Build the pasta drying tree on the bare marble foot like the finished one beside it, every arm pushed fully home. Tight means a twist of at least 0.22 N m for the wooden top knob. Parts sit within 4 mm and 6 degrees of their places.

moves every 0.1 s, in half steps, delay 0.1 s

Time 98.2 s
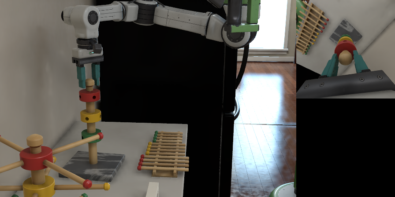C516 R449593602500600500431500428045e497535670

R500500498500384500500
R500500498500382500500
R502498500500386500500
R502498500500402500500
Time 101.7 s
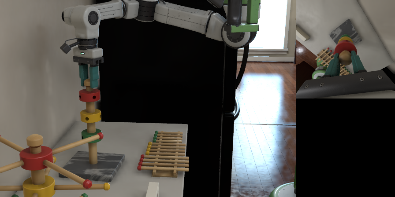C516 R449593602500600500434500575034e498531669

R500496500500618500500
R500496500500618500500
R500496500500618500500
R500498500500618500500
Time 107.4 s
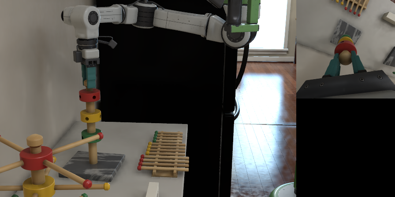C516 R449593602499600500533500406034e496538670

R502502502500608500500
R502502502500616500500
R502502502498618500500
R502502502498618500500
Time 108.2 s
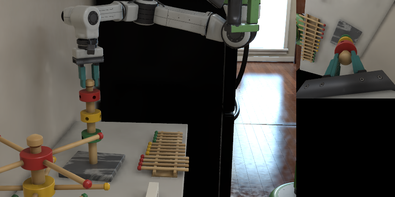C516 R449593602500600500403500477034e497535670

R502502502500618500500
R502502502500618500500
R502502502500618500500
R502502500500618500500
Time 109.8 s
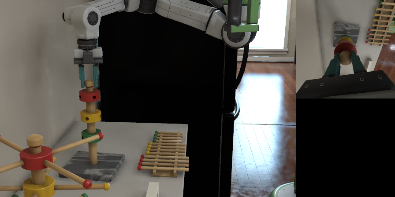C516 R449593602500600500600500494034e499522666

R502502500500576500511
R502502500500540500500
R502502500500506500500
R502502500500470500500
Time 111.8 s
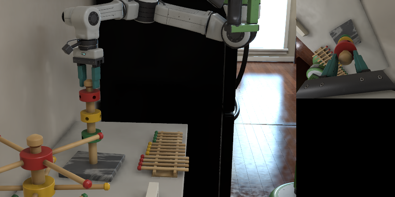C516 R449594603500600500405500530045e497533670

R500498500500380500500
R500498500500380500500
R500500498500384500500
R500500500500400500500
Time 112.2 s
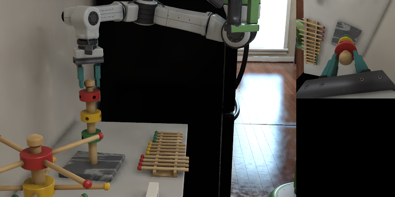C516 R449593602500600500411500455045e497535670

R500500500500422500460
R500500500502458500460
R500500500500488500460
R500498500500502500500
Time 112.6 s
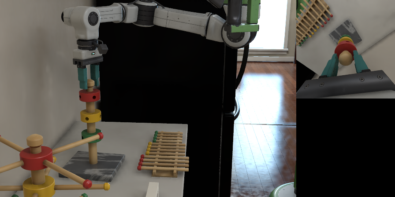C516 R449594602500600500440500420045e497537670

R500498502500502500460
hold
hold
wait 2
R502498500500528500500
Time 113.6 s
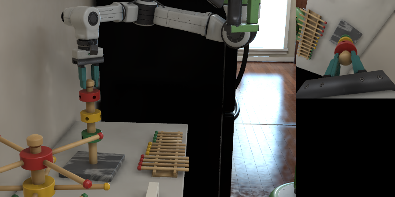C516 R449594602500600500407500464034e497535670

R502498502500610500500
R502498502500610500500
R502498502500610500500
R502500502500610500500
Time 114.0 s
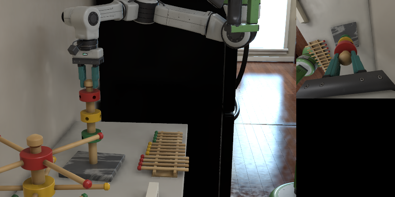C516 R449594602500600500405500532034e497534670

R502500502500610500500
R502500502500610500500
R502500500500610500500
R502498500500610500500
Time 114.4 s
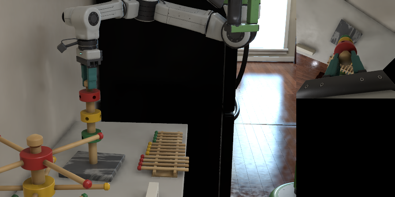C516 R449594602499600500457500590034e498531669

R502498500500610500500
R502498500500610498500
R502498500500610500500
R502498500500610500500
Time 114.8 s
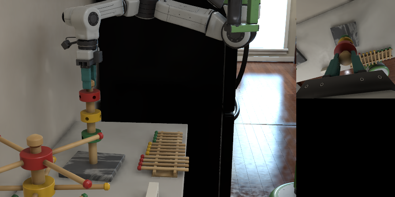C516 R449594602500600500535500594034e498528668

R502498500500608500500
R502498500500594500500
R500500502500576500500
R500500502500554500500
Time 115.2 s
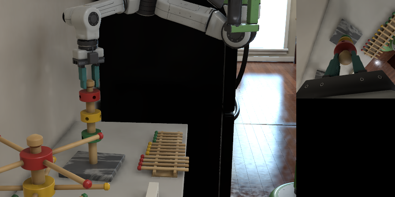C516 R449594602499600500590501544035e499524667

R500500502500536498500
hold
R502500502500506500500
hold
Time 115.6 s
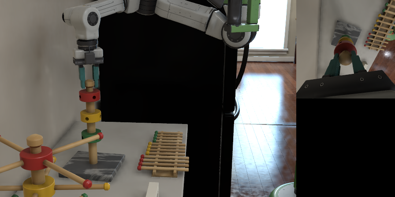C516 R449594602500600500595500530034e499524667

hold
R502500500500532500500
R502500500500560500500
R502498502500572500500
R502500500500572500500
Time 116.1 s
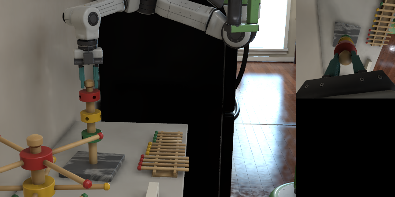C516 R449594602499600500599501511035e499523667

R502500500500556500500
R502500500500536498500
R502498500500518498500
hold
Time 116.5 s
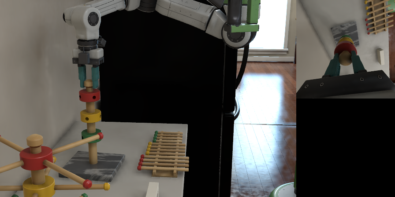C516 R449594602500600500596500471034e500521666

hold
R502498500500502500518
hold
hold
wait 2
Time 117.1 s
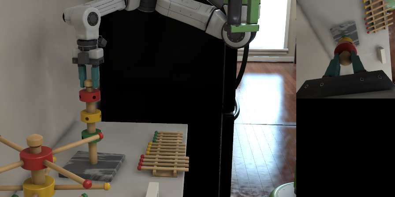C516 R449594602500600500595500470039e500521666

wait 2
R500500500
hold
R500492500
R500482500500500500470
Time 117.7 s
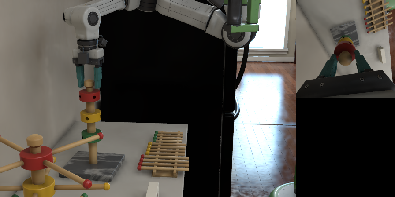C516 R449594602500600500595500469052e500521666

R500466500
R502456500
R506456508500496500500
R512468518502492500500e510490518
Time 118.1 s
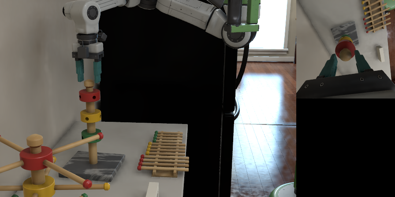C516 R449587602500600500595500469052e501518666

R521488532504488502500e511504534
R533506541506480502500e515508548
R545528559508472502500e519520566
R555546571506464502500e525528580
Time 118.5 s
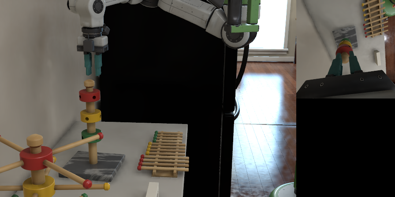C516 R454584608499600503598502479022e504517673

R563558581502454500500e537530591
R569562585500446496500
R573568585498440492500
R575570583498438492500
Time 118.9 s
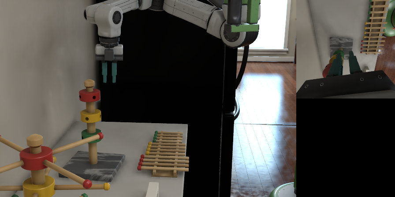C516 R468598627497600504599502517022e514525696

R577570583498438492500
R579568581498436494500
R577570581498436496500
R577574579498436498500
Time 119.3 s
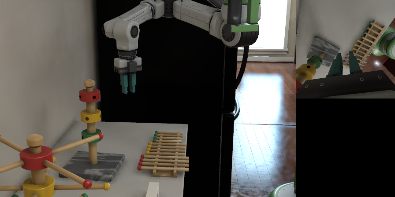C516 R483611642500600502584498555022e524532709

R575578575498434498500
R575580571500436498500
R575582571500440500500
R575582569498444500500
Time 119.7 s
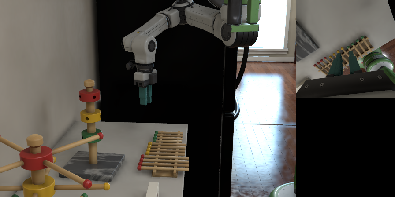C516 R501630660501600501545499589022e546542725

R573582565498454500500
R567582557500464500500
R555574543500476500500
R538562529500488500500
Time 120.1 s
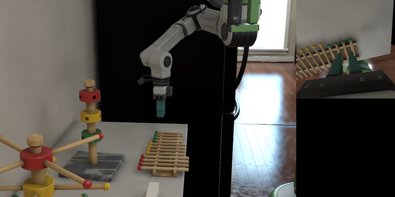C516 R514645672500600500517500599022e559548730

R522544518
R510524510500498500500
R502508504
R500502502
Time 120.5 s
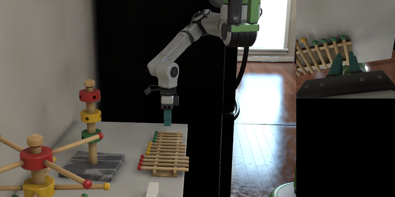C516 R520655677500600500511500599022e564553731

hold
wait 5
R500498498
hold
hold
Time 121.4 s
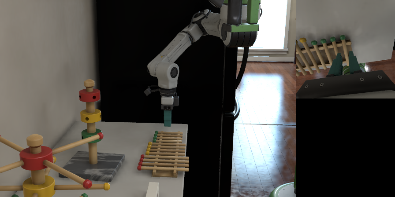C516 R520655676500600500511500599022e564553731

hold
R500506500
R500512500
R498524500
R498534500
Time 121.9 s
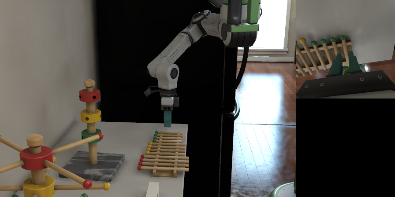C516 R520657676500600500511500599022e564554731

R500540500
R502538502500500500478
R502528500
R500516500
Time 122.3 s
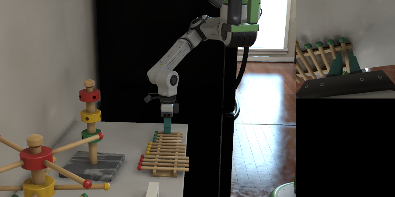C516 R520665676500600500511500599022e563560730

hold
hold
hold
hold
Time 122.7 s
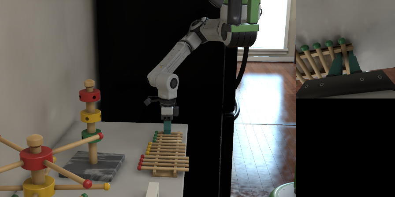C516 R520667676500600500511500599018e562562730

hold
R500500500
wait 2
R500492500
R500480500
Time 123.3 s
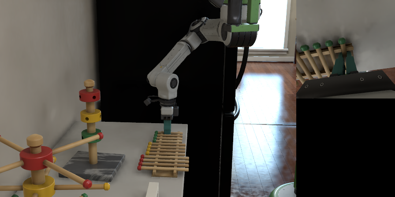C516 R520667676500600500511500599011e562561730

R500462500
R500448500
R498442498502498500500
R496446492502496500500
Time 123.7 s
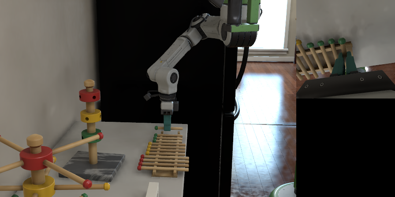C516 R520658677500600500511500599011e563554731

R488454476504492500500
R477462462506486498500
R463466441512476498500
R453470425516470498500
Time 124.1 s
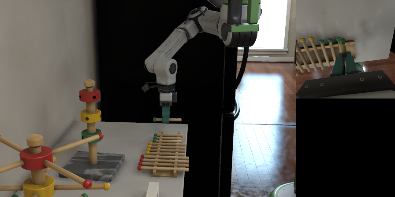C516 R517649672500600503505497600011e557549729

R445474409520464500500
R436474399522462502500
R432470395524462506500
R432468393524462508500
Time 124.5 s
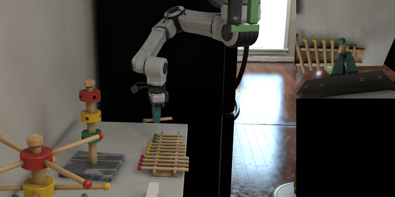C516 R504643651497598519477481595011e520547708

R432468393522464512500
R432468393522464512500
R432468393520466512500
R432470391520468510500
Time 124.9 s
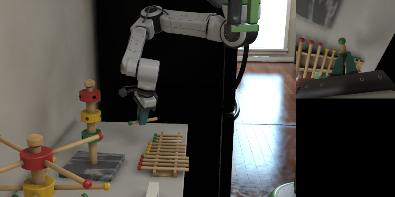C516 R489636628483593533455463581011e499544679

R432472391520476510500
R432474391518486510500
R430474395516498512500
R428476401514506514500
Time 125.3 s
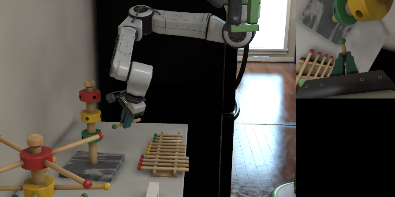C516 R474630605472586542447450568011e491543651

R425480413516512514500
R419486425516516514500
R411494441516512516500
R405502459518506516500
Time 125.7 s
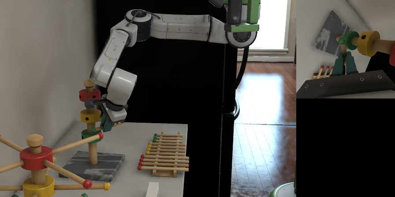C516 R460627589469579553457439566011e491545631

R402512478518500516500
R402522490516496514500
R410530505514494512500
R422538519512494510500
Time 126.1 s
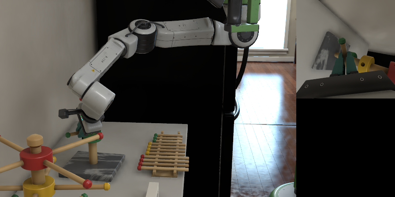C516 R438629582462567564465426557011e496556608

R438540529508494508500
R455540533
R472530528502498502500
R486518520
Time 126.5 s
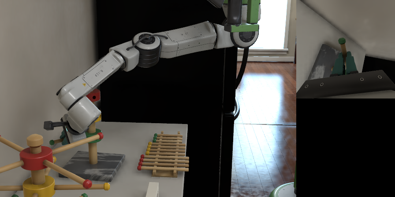C516 R427637586458562566467422552011e498563605

hold
R500502504
hold
hold
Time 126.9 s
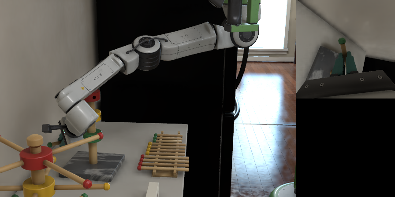C516 R425639589458561566467421552011e498565606

hold
R502500502
R504500504
R508500506
R512500508
R514500510
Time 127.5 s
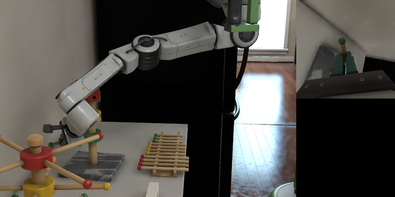C516 R427639590457561566467421552011e497564608

R514500510500502498500
R514502508
R510502506
hold
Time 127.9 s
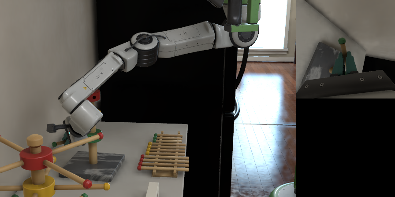C516 R429640591458562567466421552011e496562610

hold
hold
R504500502
R508500504
R512500508
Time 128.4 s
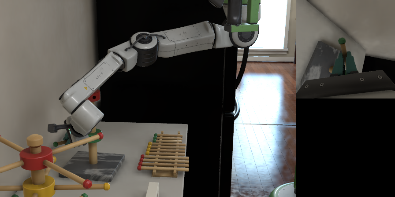C516 R430640592458562567466421552011e496562611

R514500508
R512500508498500502500
R508500506
R508500506
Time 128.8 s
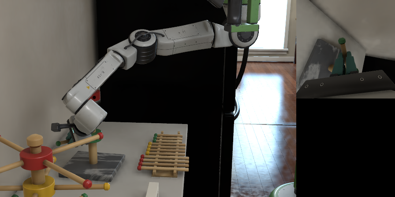C516 R432639593457562566467421552011e494560614

hold
R504500502500500500500
R498500500
R498498500
hold
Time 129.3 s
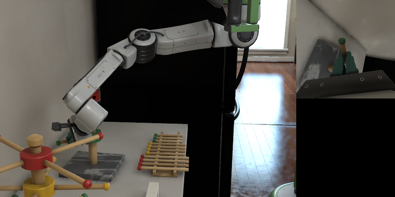C516 R432639593457562566467421552011e495560614

hold
hold
hold
hold
R498498498
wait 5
R496498498500498502511
hold
hold
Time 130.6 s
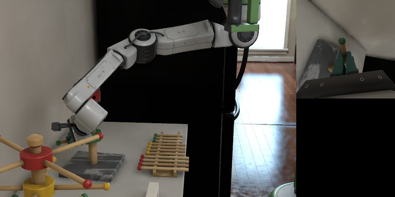C516 R432639593457562566467421552011e495560614

hold
R498500498
hold
R504498498
